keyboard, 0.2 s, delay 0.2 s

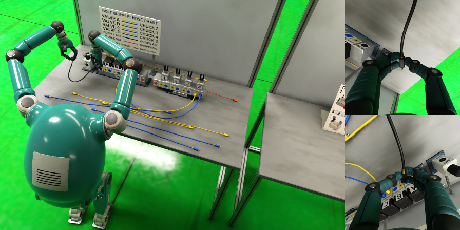R -389 1130 1465, -6 99 13, -67 -14 73, 5, tips 0 -9 145, 12 12 146, -12 15 147. L -572 1133 1531, 15 99 6, -97 16 -19, 7, tips 0 11 143, 12 -12 145, -12 -13 146. Base. Camera 1293, 6 73 69, 100 -8 0

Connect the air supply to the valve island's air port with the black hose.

R> a8 f25 w18 i1 q8 x5 L> d15 f25 w9 e7 l1 x7
